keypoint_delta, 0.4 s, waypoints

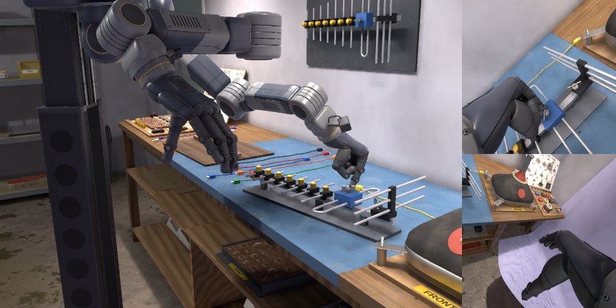R -59 188 714, 0 100 0, 91 0 -42, 96, tips 15 -12 123, 21 106 124, 4 106 125, -13 107 122, -28 104 102. L 280 353 1067, 0 100 0, -93 0 -37, 0, tips 21 -44 80, 17 -48 124, 6 -44 75, -10 -40 66, -23 -39 59. Base. Camera 452, -1 24 97, 100 4 0

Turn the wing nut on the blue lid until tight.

R501501499500499500500499500 L497500484501500500501500500t500500500i500496502m500500500r500500501l500500500 B500500500
